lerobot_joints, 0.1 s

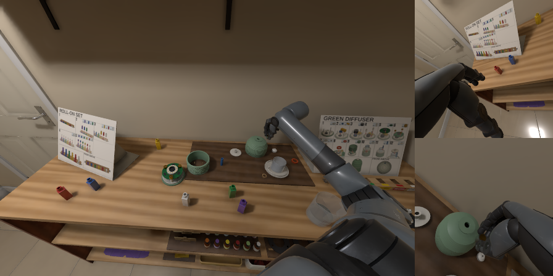R joints 2 62 12 96 47 -71 24, 537 -593 151, -1 -1 -100, 92 -39 0, 12, tips 17 32 123, 25 61 125, 6 59 124, -13 42 57. L joints -6 57 37 135 66 -99 20, 427 428 291, -1 1 -100, -100 0 1, 96, tips 17 13 122, 29 -106 123, 6 -107 125, -18 -107 121. Torso joints 704. Base. Head -25 38. Camera 128 -37 611, 71 -33 -62, -43 -90 0
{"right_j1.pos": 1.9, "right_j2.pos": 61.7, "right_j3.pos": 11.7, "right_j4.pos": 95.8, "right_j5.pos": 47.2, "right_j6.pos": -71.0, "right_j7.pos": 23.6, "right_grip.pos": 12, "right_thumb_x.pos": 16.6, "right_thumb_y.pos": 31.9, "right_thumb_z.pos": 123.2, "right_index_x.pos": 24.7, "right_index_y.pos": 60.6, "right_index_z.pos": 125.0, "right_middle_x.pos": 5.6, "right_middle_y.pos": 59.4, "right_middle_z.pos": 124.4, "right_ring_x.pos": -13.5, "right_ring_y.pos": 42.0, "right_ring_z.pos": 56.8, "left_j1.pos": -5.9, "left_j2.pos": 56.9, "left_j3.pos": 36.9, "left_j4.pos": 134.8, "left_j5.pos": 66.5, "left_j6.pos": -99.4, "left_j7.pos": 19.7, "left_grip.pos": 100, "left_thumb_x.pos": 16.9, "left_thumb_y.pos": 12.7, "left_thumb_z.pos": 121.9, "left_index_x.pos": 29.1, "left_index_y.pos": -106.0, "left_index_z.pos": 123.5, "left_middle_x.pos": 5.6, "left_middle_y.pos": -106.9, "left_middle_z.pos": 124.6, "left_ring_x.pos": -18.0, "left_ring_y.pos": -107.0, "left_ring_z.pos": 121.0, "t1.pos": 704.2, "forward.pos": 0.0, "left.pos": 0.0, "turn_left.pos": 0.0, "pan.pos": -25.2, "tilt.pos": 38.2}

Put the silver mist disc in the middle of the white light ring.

{"right_j1.pos": 2.2, "right_j2.pos": 60.0, "right_j3.pos": 8.8, "right_j4.pos": 102.4, "right_j5.pos": 44.4, "right_j6.pos": -73.4, "right_j7.pos": 28.4, "right_grip.pos": 0, "right_thumb_x.pos": 18.5, "right_thumb_y.pos": 47.9, "right_thumb_z.pos": 118.2, "right_index_x.pos": 23.7, "right_index_y.pos": 50.7, "right_index_z.pos": 121.8, "right_middle_x.pos": 5.6, "right_middle_y.pos": 53.0, "right_middle_z.pos": 121.5, "right_ring_x.pos": -13.3, "right_ring_y.pos": 41.3, "right_ring_z.pos": 56.9, "left_j1.pos": -5.8, "left_j2.pos": 56.9, "left_j3.pos": 36.9, "left_j4.pos": 134.8, "left_j5.pos": 66.5, "left_j6.pos": -99.3, "left_j7.pos": 19.7, "left_grip.pos": 100, "left_thumb_x.pos": 16.9, "left_thumb_y.pos": 12.7, "left_thumb_z.pos": 121.9, "left_index_x.pos": 29.1, "left_index_y.pos": -106.0, "left_index_z.pos": 123.5, "left_middle_x.pos": 5.6, "left_middle_y.pos": -106.9, "left_middle_z.pos": 124.6, "left_ring_x.pos": -18.0, "left_ring_y.pos": -107.0, "left_ring_z.pos": 121.0, "t1.pos": 704.2, "forward.pos": 0.0, "left.pos": 0.0, "turn_left.pos": 0.0, "pan.pos": -25.1, "tilt.pos": 38.2}
